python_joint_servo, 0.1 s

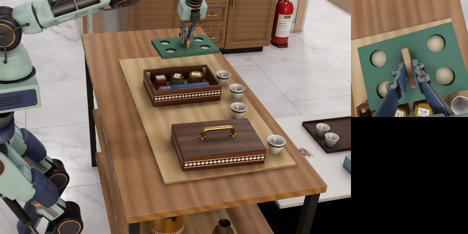R joints 11 71 56 46 -33 71 -64, 710 195 153, 4 37 -93, 100 -7 1, 14. Torso joints 350. Base. Camera -19 -1404 897, 34 77 -54, 93 -38 4
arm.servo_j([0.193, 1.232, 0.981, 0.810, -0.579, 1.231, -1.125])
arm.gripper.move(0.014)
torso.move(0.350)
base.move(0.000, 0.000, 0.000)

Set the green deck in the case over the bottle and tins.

arm.servo_j([0.326, 1.153, 0.998, 0.977, -0.548, 1.201, -1.126])
arm.gripper.move(0.000)
